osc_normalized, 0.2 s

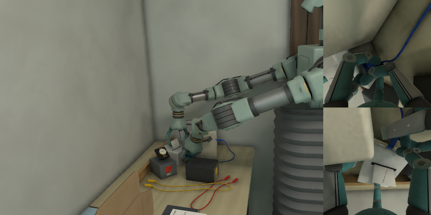R 656 -164 81, 4 6 -100, 54 84 7, 85, tips 0 -49 147, 57 22 147, -35 21 145. L 596 -117 32, 34 -42 -84, -86 23 -46, 15, tips 0 -26 98, 8 5 126, -10 4 127. Base. Camera 338 1173 625, 28 -93 -24, -96 -26 -8

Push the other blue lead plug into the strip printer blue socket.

[0.012, 0.000, 0.012, 0.000, 0.000, 0.000, -0.28, 0.000, 0.000, 0.000, -0.026, -0.007, 0.005, -0.014, 0.010, 0.005, -0.007, 0.001, -0.005, 0.000, 0.000, 0.000, 1.00, 0.000, 0.000, 0.000, 0.000, 0.000, 0.000, 0.005, 0.007, -0.007, 0.000, 0.000, 0.000]
